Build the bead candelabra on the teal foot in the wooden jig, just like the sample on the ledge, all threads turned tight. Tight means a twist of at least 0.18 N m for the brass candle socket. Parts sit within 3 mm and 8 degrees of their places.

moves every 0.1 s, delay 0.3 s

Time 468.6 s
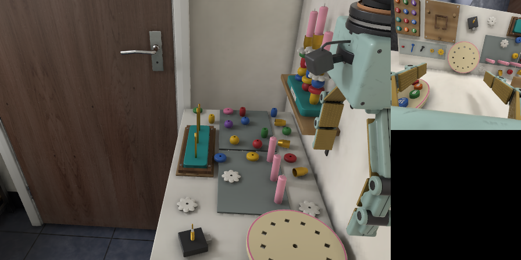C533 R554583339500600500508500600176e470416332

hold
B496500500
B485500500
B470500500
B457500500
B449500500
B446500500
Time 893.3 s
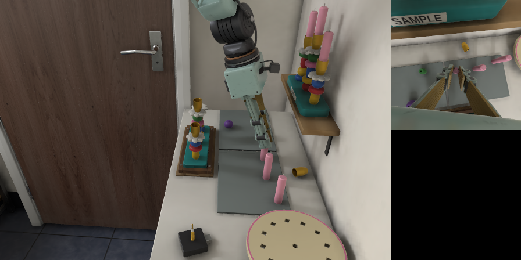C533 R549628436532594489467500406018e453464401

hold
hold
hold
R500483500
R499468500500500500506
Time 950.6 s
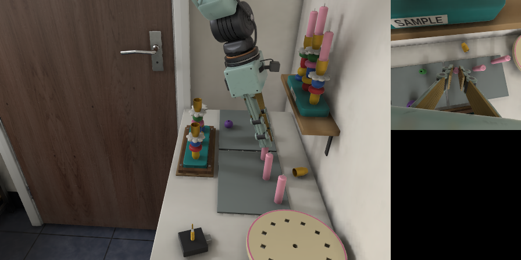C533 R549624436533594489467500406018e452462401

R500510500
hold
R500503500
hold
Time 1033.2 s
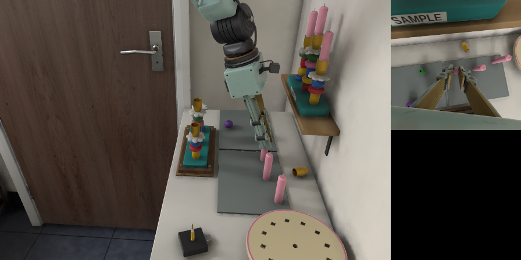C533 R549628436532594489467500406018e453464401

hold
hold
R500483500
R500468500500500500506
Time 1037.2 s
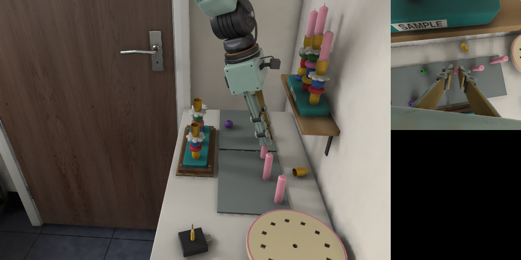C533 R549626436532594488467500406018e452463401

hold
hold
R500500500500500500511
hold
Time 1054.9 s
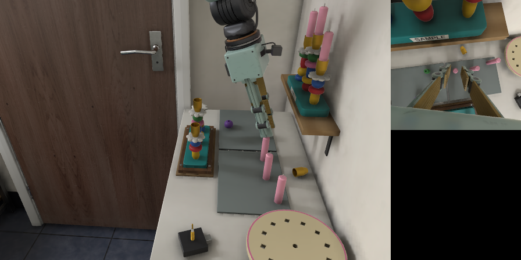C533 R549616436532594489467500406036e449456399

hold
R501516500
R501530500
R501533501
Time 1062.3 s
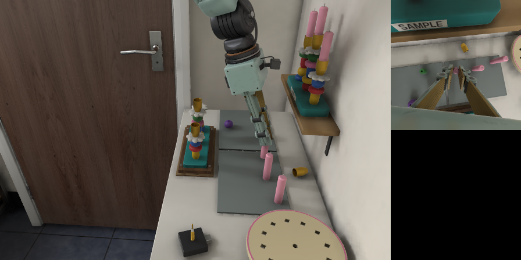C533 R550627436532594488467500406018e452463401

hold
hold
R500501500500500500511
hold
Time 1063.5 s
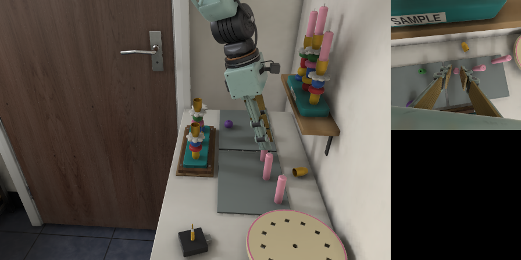C533 R549628436532594489467500406030e453464401

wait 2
R500483500
R500468500500500500506
R499467500
R500481501
R500493500
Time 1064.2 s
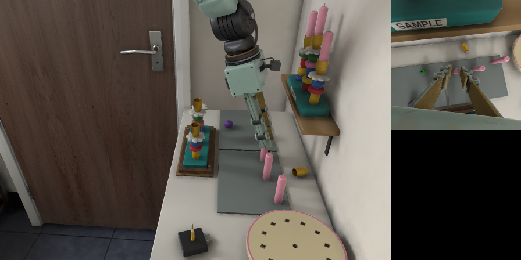C533 R549621436533594489467501406030e451459400

hold
hold
hold
hold
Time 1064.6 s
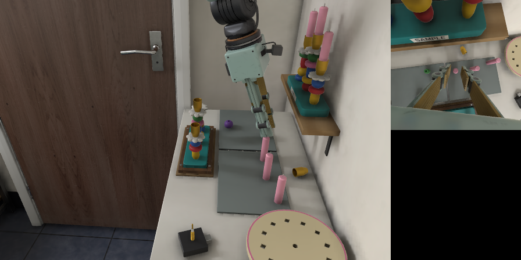C533 R549616436532594489467501406036e449456398

hold
R500515500
R500529500
R501533500
R500522500
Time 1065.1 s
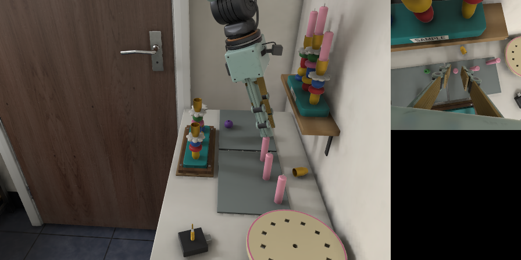C533 R549617436532594489467500406036e450457399

R500510500
R499504500
hold
R500499500500500500478
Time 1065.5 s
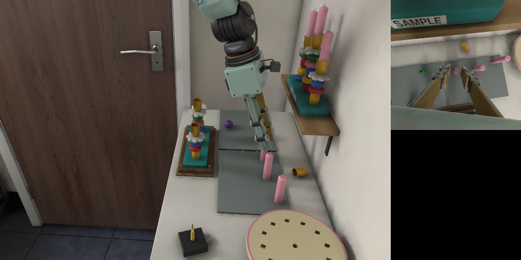C533 R549628436532594489467500406036e453464401

hold
R500501500
hold
hold
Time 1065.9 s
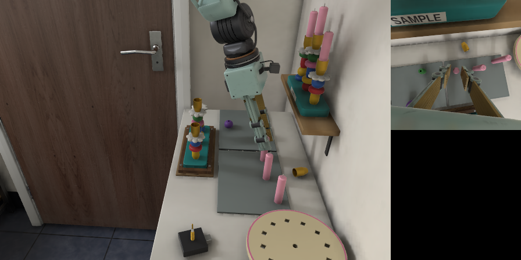C533 R549628436532594489467500406032e453464401

hold
R500500500500500500493
R500500500500500500504
hold
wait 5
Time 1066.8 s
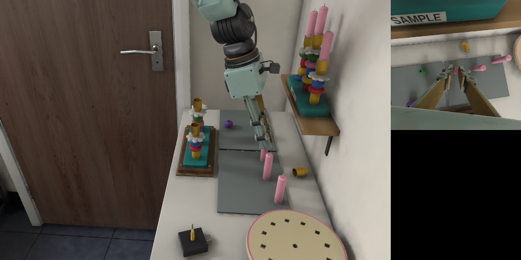C533 R549628436532594489467500406018e453464401

R500491500
R500484500
R499490500
R501504500
R501512500
R500510500
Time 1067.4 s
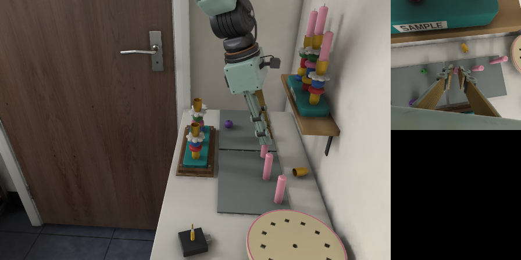C533 R549624436532594489467501406018e451461400

R500506501
hold
hold
R500500500500500500511
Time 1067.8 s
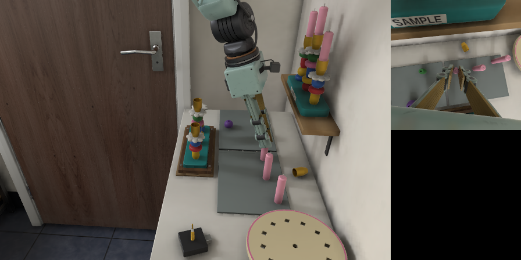C533 R550628436532594489467500406018e453464401

hold
hold
hold
hold
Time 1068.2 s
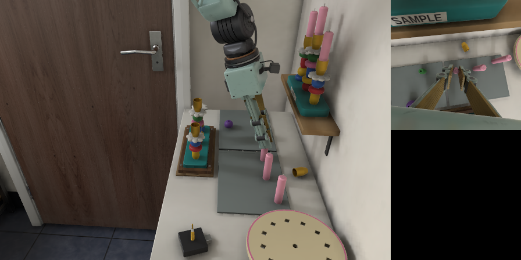C533 R549628436532594489467500406030e453464401

hold
R500483500
R500467499500500500506
R499466499
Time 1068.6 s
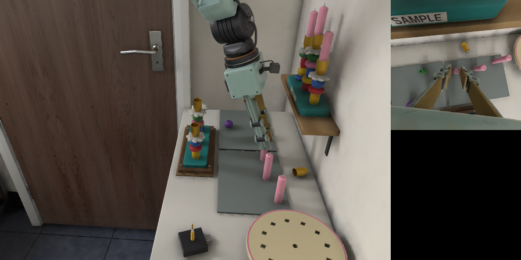C533 R549628436532594489467500406030e453464401

R500481500
R500494500
R500497500
hold
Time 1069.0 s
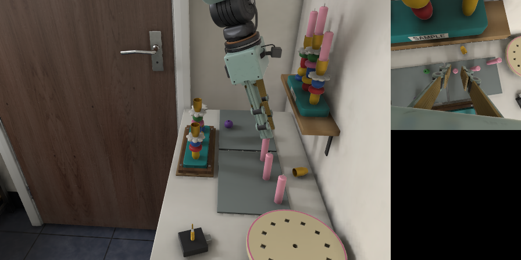C533 R549617436532594489467501406036e449457399

hold
hold
hold
R500515500
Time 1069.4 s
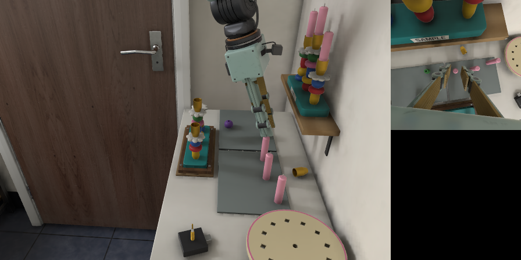C533 R549616436532594489467500406036e449456399

R500529500
R501533500
R500522500
R500510500
hold
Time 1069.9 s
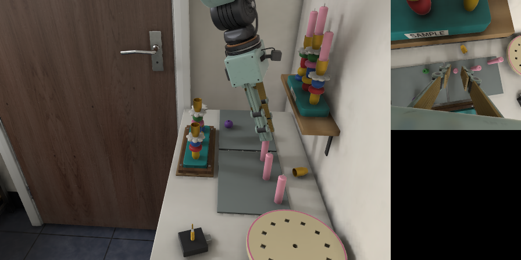C533 R549624436532594489467500406036e452462401

hold
R499499500500500500478
hold
hold
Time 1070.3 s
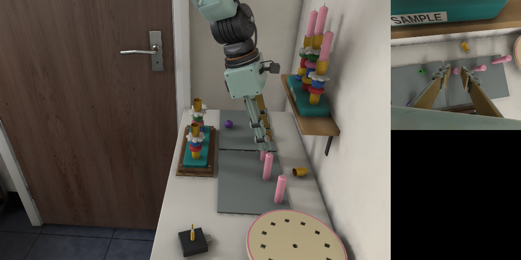C533 R549628436532594489467500406036e453464401

hold
hold
hold
hold
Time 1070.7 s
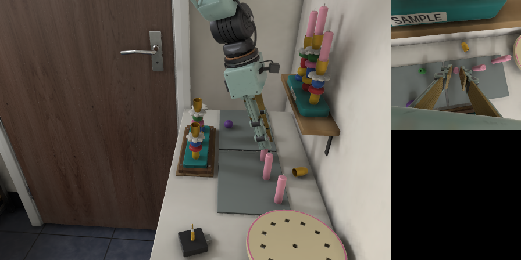C533 R549628436532594489467500406019e453464401

R500501500500500500493
R500501500500500500504
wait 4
R500491500
R500484500
R500490500
R501504500
R501511500
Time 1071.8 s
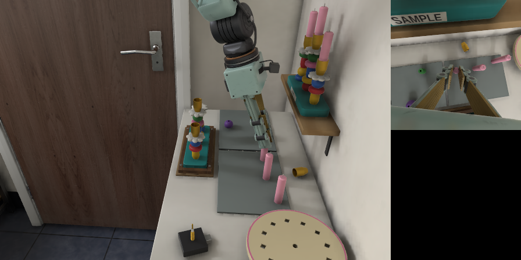C533 R549624436532594489467500406018e451461401

R500509500
R500506500
hold
hold
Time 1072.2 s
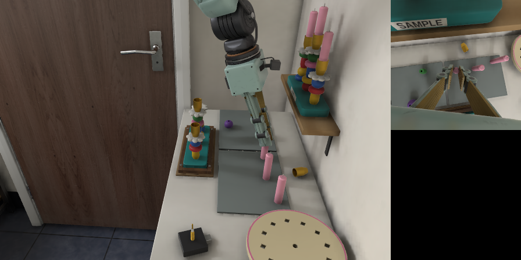C533 R549627436532594489467500406018e452463401

hold
R500501500500500500511
hold
hold
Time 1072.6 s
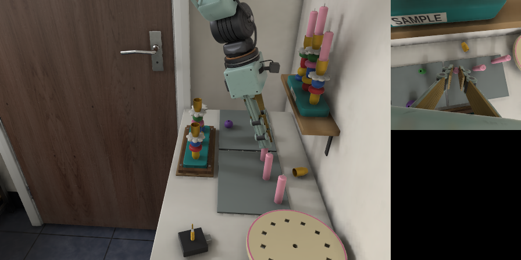C533 R549628436532594489467500406018e453464401

hold
hold
hold
hold
